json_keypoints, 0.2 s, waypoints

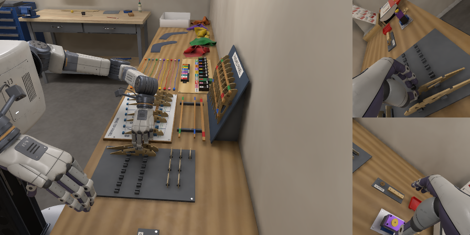R 450 -396 263, 0 -1 -100, 100 0 0, 96, tips 15 -12 123, 21 106 124, 4 106 125, -13 107 122, -28 104 102. L 506 19 54, 0 -5 -100, -1 100 -5, 10, tips 14 -34 124, 24 -59 126, 6 -59 125, -10 -40 66, -21 -40 59. Base. Camera 691 -707 646, -6 84 -54, 100 7 1
{"right": {"points": [449.6, -395.6, 382.7, 392.1, -396.4, 262.5, 508.1, -396.5, 262.9], "thumb": [14.9, -12.0, 123.1], "index": [21.1, 105.6, 124.2], "middle": [3.9, 106.3, 125.3], "ring": [-12.5, 106.7, 121.6], "little": [-28.1, 104.4, 102.2]}, "left": {"points": [506.9, 25.0, 173.3, 506.3, 33.5, 52.7, 506.5, 3.8, 54.3], "thumb": [14.5, -34.4, 124.4], "index": [24.0, -59.1, 125.6], "middle": [6.3, -59.4, 124.9], "ring": [-9.7, -39.8, 66.5], "little": [-21.2, -39.6, 59.2]}, "base": [0.0, 0.0, 0.000]}

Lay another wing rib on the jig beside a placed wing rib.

{"right": {"points": [449.4, -395.7, 382.8, 391.9, -396.6, 262.6, 507.9, -396.6, 263.0]}, "left": {"points": [506.3, 26.0, 162.3, 505.8, 34.3, 41.7, 506.0, 4.7, 43.3], "thumb": [14.6, -34.7, 124.5], "index": [24.0, -58.8, 125.6], "middle": [6.2, -58.7, 124.9], "ring": [-9.8, -39.7, 66.5], "little": [-20.9, -39.6, 59.0]}, "base": [0.0, 0.2, 0.000]}
